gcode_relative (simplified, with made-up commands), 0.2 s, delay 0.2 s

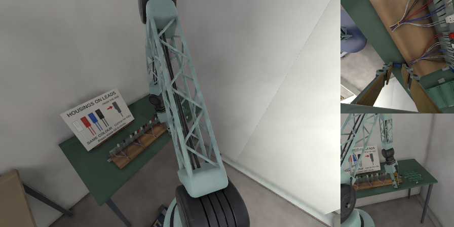R 506 -416 28, -16 -20 -97, 79 -62 0, 34. Camera 35 145 820, 49 -58 -65, -76 -64 0

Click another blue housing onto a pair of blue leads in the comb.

G91 G1 X0.0 Y0.0 Z0.0 A0.0 B0.0 C0.0 S0.0
